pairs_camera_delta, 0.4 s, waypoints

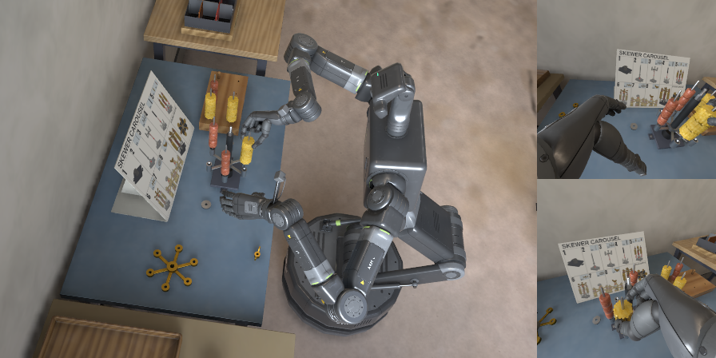R -63 -124 1773, -50 80 34, -74 -59 33, 20, tips 15 22 124, 15 69 125, 7 45 62, -10 43 56, -22 42 51. L -77 49 1694, -12 -16 98, 99 1 13, 96, tips 15 12 123, 21 -106 124, 4 -106 125, -13 -107 122, -28 -104 102. Base. Camera 1626, 11 -57 -81

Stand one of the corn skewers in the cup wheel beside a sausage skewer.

R: position x=-4 y=+17 z=+25 rotation rx=+0.1 ry=-0.4 rz=+0.2 grip=-15 thumb thumb_x=+1 thumb_y=+11 thumb_z=-2 index index_x=+1 index_y=-11 index_z=-3 middle middle_x=+0 middle_y=+0 middle_z=+0 ring ring_x=+0 ring_y=+0 ring_z=+0 little little_x=+0 little_y=+0 little_z=+0 | L: position x=+0 y=+0 z=+0 rotation rx=-0.1 ry=+0.0 rz=+0.0 | base forward=+0 left=+0 turn_left=+0.0
